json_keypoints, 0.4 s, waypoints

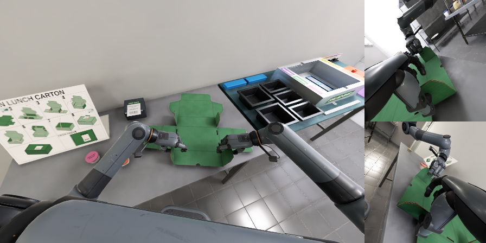R 421 -150 861, -3 34 -94, -7 94 34, 27, tips 18 16 107, 27 76 108, 6 44 75, -13 40 66. L 396 74 863, 4 -33 -94, -15 93 -34, 28, tips 17 -16 108, 27 -76 109, 6 -44 75, -13 -41 67. Base. Head 8 52. Camera 124 10 1445, 61 9 -79, 14 -99 0
{"right": {"points": [424.5, -190.2, 973.9, 423.0, -171.9, 853.0, 419.6, -127.6, 868.9], "thumb": [17.9, 16.1, 107.4], "index": [26.6, 75.9, 108.5], "middle": [5.6, 43.6, 74.7], "ring": [-13.1, 40.4, 66.5]}, "left": {"points": [391.2, 113.6, 975.6, 392.8, 95.9, 854.6, 399.9, 51.2, 870.7], "thumb": [16.6, -15.7, 107.9], "index": [26.7, -76.5, 108.6], "middle": [5.6, -43.9, 74.8], "ring": [-13.1, -40.5, 66.9]}, "base": [0.0, 0.0, 0.000], "head": [0.141, 0.909]}

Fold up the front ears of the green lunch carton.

{"right": {"points": [412.7, -170.3, 973.9, 412.3, -151.4, 853.1, 411.3, -107.4, 869.1], "thumb": [16.9, 16.1, 107.4], "index": [26.4, 76.0, 108.5], "middle": [5.6, 44.4, 74.6], "ring": [-13.2, 39.6, 66.2]}, "left": {"points": [395.5, 135.8, 975.5, 395.9, 117.4, 854.6, 400.8, 73.3, 870.5], "thumb": [17.7, -17.2, 107.5], "index": [26.4, -76.1, 108.5], "middle": [5.6, -43.8, 74.7], "ring": [-13.2, -39.8, 66.4]}}
